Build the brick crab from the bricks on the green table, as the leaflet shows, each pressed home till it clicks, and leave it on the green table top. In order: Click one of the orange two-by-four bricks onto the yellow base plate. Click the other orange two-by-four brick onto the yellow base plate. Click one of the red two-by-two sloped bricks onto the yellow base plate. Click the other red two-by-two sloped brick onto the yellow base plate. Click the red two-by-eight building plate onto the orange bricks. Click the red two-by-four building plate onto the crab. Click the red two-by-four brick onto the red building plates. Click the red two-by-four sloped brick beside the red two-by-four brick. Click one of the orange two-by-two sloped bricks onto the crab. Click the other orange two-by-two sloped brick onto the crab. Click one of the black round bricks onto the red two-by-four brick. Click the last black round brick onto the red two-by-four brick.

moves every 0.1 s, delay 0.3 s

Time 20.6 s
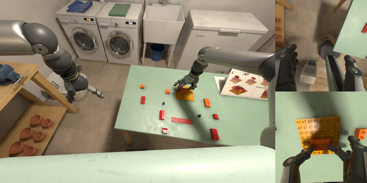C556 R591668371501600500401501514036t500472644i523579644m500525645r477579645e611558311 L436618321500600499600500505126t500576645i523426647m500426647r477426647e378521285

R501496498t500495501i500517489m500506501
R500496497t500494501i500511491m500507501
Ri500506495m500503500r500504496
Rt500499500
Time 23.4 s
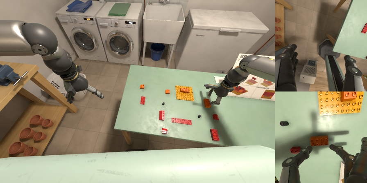C556 R626662345500600500514500599046t500467645i523602629m500531646r477600632e636556280 L435618320500600499600500505126t500576645i523426647m500426647r477426647e377521284

hold
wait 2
R499505498
R499511496501501500500
R499513497
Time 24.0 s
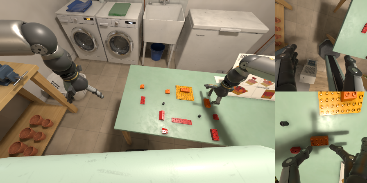C556 R626662345500600500513500599046t500467645i523602629m500531646r477600632e636556280 L435618320500600499600500505126t500576645i523426647m500426647r477426647e376521284

R499513498t500502500m500499500r500503497
R499509499t500505500m500495500
R499505499t500509500m500492500
R499501499500500500500t500511500m500489500r500503497
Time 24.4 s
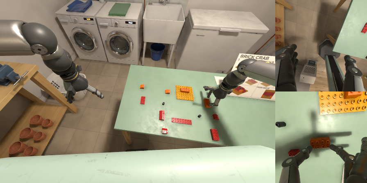C556 R625667344500600501514499599046t500467645i523602629m500531646r477600632e636558280 L435618320500600499600500505126t500576645i523426647m500426647r477426647e376521284

Rt500503499i500499501m500496499
Rt500506498i500497503m500491497r500501499
Rt500506498i500495504m500489497r500498501
R500501499t500507498i500494505m500488497r500497503
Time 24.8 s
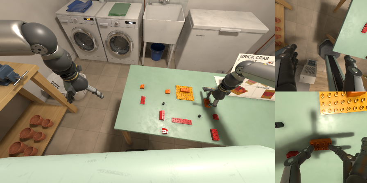C556 R626669344500600500514500599037t500472645i523602629m500527647r477599632e635559281 L435618320500600499600500505126t500576645i523426647m500426647r477426647e377521284

Rt500507498i500494505m500487496r500497503
Rt500508498i500494505m500486496r500498502
Rt500509498i500493505m500485496r500497502
R500500499t500510497i500493504m500484495r500496503
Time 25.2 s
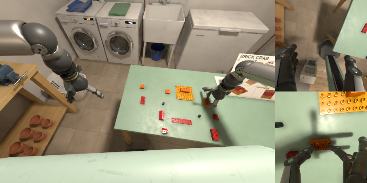C556 R625669344500600500514500599035t500473644i523597633m500526646r477595636e635559281 L435618320500600499600500505126t500576645i523426647m500426647r477426647e377521284

R500495498i500493504r500497502
R499488499500499500500i500493504r500496503
R495481501500492500500t500508498i500493504m500486496r500498501
R488477504500484500500t500505499i500493504m500492498r500498501
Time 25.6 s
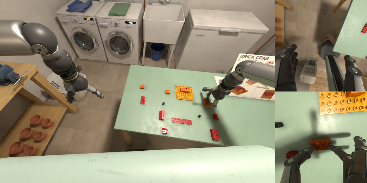C556 R625669344500600500514500599035t500473644i523589639m500526646r477592638e635559281 L435618320500600499600500505126t500576645i523426647m500426647r477426647e377521284

R478477509500475499500t500503499m500493498r500501499
R469480514500467499500i500499500r500504497
R465485517500462500500t500504499i500501499r500506496e487493523
R463490517500460500500t500506499i500501500m500491498e484492527
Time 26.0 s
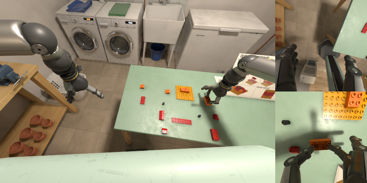C556 R622661346500600500498500600035t500473644i523582643m500526646r477586642e636557281 L435618320500600499600500505126t500576645i523426647m500426647r477426647e376521284

R462494517500459500500t500507498i500499501m500489497r500504497
R462496517500459500500t500508498i500497502m500488497r500502498
R464500516500460499500t500509498m500486496
R467502515500460500500t500510497m500484495
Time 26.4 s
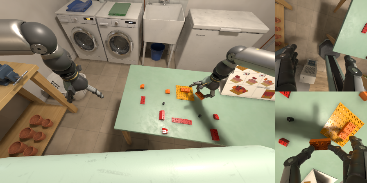C556 R607656353500600500443500582035t500472645i523582643m500526646r477587641e631553289 L435618320500600499600500505126t500576645i523426647m500426647r477426647e377521283

R475506511500466500500i500498500
R484509507501474500500r500504497e486500515
R492509502501483500500i500499500
R498505500500491500500t500509498m500487496
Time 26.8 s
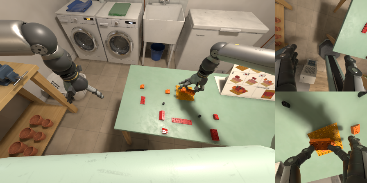C556 R592656360500600500407500536035t500472645i523579645m500526646r477584643e622553299 L435618320500600499600500505126t500576645i523426647m500426647r477426647e377521284

R501502499500496500500t500505499m500492498
R500500499t500504499i500502499m500494498r500506496
Ri500504498r500507495
Ri500505498r500508495
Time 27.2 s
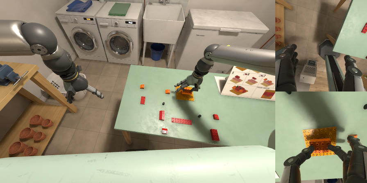C556 R589660362500600500401500514035t500472645i523578645m500526646r477584643e618553303 L435618320500600499600500505126t500576645i523426647m500426647r477426647e377521283

Rm500494499
hold
hold
R500500499500500499500i500501499
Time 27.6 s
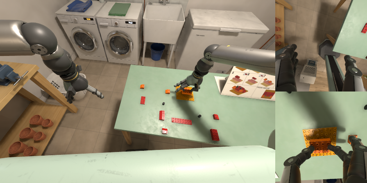C556 R589660362500600500401500514035t500472645i523582643m500526646r477587641e618553303 L435618320500600499600500505126t500576645i523426647m500426647r477426647e377521283

R500502499
R500506498499500499500
R500508499
R499508499
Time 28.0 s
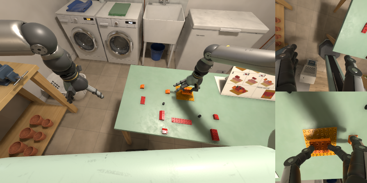C556 R589660362501600500401501514035t500472645i523583642m500526646r477592638e618553304 L435618320500600499600500505126t500576645i523426647m500426647r477426647e377521284

R500507500
R500505500501500500500
R500503500
R500502499
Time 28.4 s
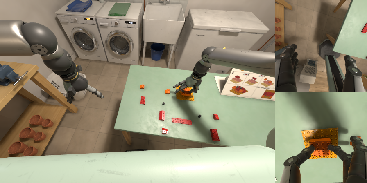C556 R590664361501600499401501514035t500472645i523584642m500526646r477592638e617555305 L435618320500600499600500505126t500576645i523426647m500426647r477426647e377521283

hold
hold
hold
hold
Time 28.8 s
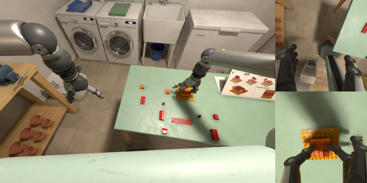C556 R590666362501600499401501514035t500472645i523584642m500526646r477592638e617556305 L435618320500600499600500505126t500576645i523426647m500426647r477426647e377521284

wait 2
R499499500
R499499501
R500500500
R500502499
R500506499
R500509499
R500513499t500505499i500499501m500492498
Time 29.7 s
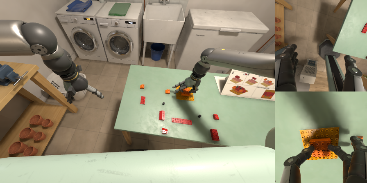C556 R590666362501600499401501514035t500472645i523584642m500526646r477592638e616556305 L435618320500600499600500505126t500576645i523426647m500426647r477426647e377521283

R500517498t500507499i500497502m500491498r500499501
R501516498t500508499i500496502m500489498r500498501
Rt500510498i500496502m500488497
Rt500511498i500497502m500486497r500499501
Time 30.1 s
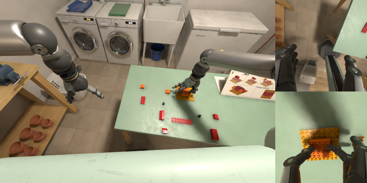C556 R590667363501600500401501514036t500472644i523584642m500525646r477592638e616557307 L435618320500600500600500505126t500576645i523426647m500426647r477426647e377521285

Ri500498501r500496502
R501513498
R501506498t500508499i500505497m500490499r500500499
R501500498t500501500i500515491m500499500r500511492
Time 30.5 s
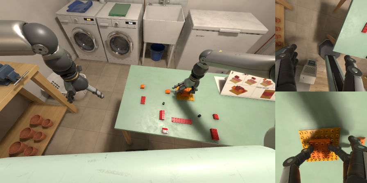C556 R590668364502600500401502514036t500471644i523580644m500525645r477590639e616558308 L436618321500600499600500505126t500576645i523426647m500426647r477426647e378521285

R501497498t500497501i500517490m500505501r500515489
R501496498t500495501i500514491m500506501r500514490
R500496498i500511492m500507501
Ri500508493m500503500
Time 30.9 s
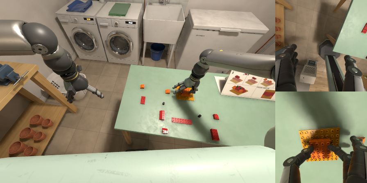C556 R590667363502600499401502514036t500472644i523587640m500525646r477592637e615557306 L435618320500600499600500505126t500576645i523426647m500426647r477426647e377521284

Rt500499500i500506495m500501500
hold
hold
hold
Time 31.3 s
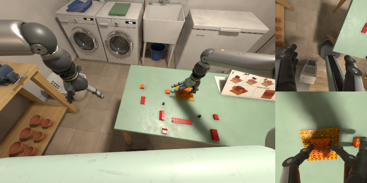C556 R590666362501600500401501514046t500467645i523600631m500531646r477603629e616557305 L435618320500600499600500505126t500576645i523426647m500426647r477426647e377521284

R500494499
R501488497500501500500t500501500m500499500
R509485488500508500500t500504499i500498502m500495499r500499501
R520486477500516500500t500501500i500500501m500499500r500500499e521493479
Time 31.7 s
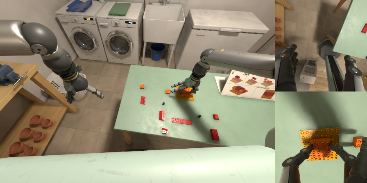C556 R590666362501600499401501514046t500467645i523603629m500531646r477603629e616557305 L435618320500600499600500505126t500576645i523426647m500426647r477426647e377521283

R530489466500526501500e529493469
R536492459500533501500r500501499
R539495455500538500500r500504497
R539497455500540500500i500501499r500504496
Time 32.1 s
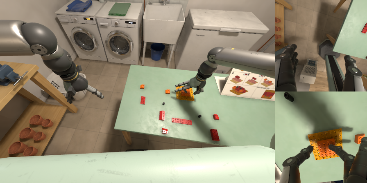C556 R596661356501600499405501530042t500469645i523603629m500529646r477601630e622554300 L435618320500600499600500505126t500576645i523426647m500426647r477426647e377521283

R539499456500540501500r500502498
R539500456500541500500
R536502458500541500500
R533505461500539500500
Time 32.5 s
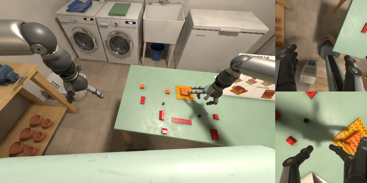C556 R612659337500600500436500577043t500469645i523602630m500530646r477603629e636553280 L435618320500600499600500505126t500576645i523426647m500426647r477426647e376521284

R526508470500534500500
R515511481500526500500
R506510491500517500500
R501508497500509500500
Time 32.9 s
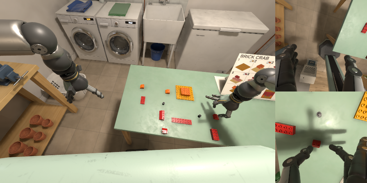C556 R628661320500600500491500600043t500469645i523601630m500530646r477603629e644554260 L435618320500600499600500505126t500576645i523426647m500426647r477426647e376521284

hold
R499500499
hold
hold
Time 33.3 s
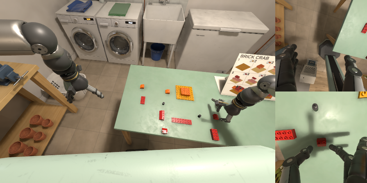C556 R630665317500600500514500599043t500469645i523601630m500530646r477603629e644554256 L435618320500600499600500505126t500576645i523426647m500426647r477426647e377521284

hold
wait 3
R499499499
hold
hold
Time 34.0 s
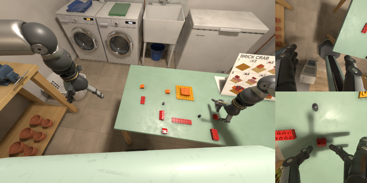C556 R630665317500600500513500599043t500469645i523601630m500530646r477603629e644554256 L435618320500600499600500505126t500576645i523426647m500426647r477426647e376521284

R499505500500501500500
R500511501
R500514501
R500513500t500502500m500499500
R500509499501501500500t500505500m500495500
R499505499t500509500m500492500
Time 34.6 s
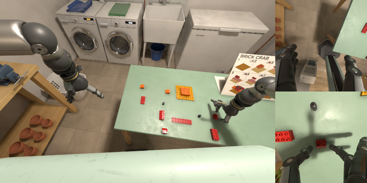C556 R631668318500600500514500599043t500469645i523601630m500530646r477603629e644555258 L435618320500600499600500505126t500576645i523426647m500426647r477426647e377521284

Rt500511500m500489500
Rt500503499i500501499m500497499
Rt500510497i500499501m500485495r500496503
Rt500519492i500496503m500471487r500494505
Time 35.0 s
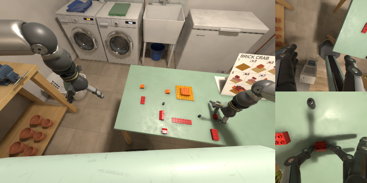C556 R631672318500600500515500599033t500474645i523601630m500524646r477603629e644556259 L435618320500600499600500505126t500576645i523426647m500426647r477426647e376521284

Rt500525489i500494505m500463481r500494505
Rt500525489i500493506m500465482r500494505
Rt500525489i500494505m500464482r500494505
Ri500494505r500493505
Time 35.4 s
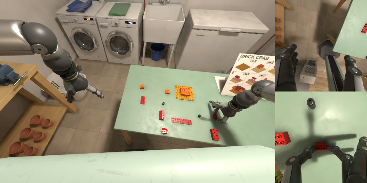C556 R631672318500600500515500599025t500477644i523599633m500521646r477599632e644556259 L435618320500600499600500505126t500576645i523426647m500426647r477426647e376521284

Ri500495503r500493504
Ri500497502r500493504
R500498499r500493504
R500493499r500493504
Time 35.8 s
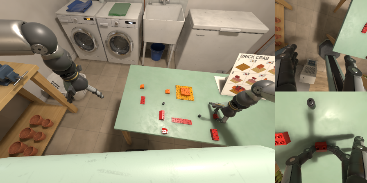C556 R631672318500600500515500599025t500478644i523591639m500520646r477592638e644556259 L435618320500600499600500505126t500576645i523426647m500426647r477426647e376521284

R498487500r500493504
R494480506
R490476514r500496502
R482477526e495496524
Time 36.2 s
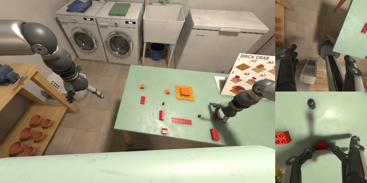C556 R631670318500600500515500599025t500478644i523587642m500520646r477583643e644556259 L435618320500600499600500505126t500576645i523426647m500426647r477426647e376521284

R475482535499499500500e490497539
R472487541e486498543
R471491542e482499546
R470493543
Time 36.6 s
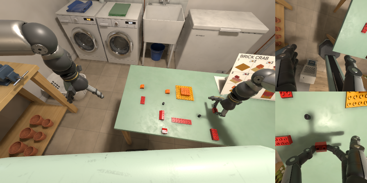C556 R625662327499600501515500599025t500478644i523587641m500520646r477579645e643555262 L435618320500600499600500505126t500576645i523426647m500426647r477426647e376521284

R470497541
R472500539
R474502536
R480505528
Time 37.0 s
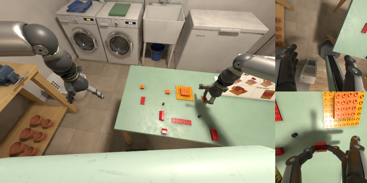C556 R613659345500600500514501599025t500478644i523587641m500520646r477579645e636555281 L435619320500600499600500505126t500576645i523426647m500426647r477426647e377521284

R486507519e482503521
R493508508
R498506502
hold
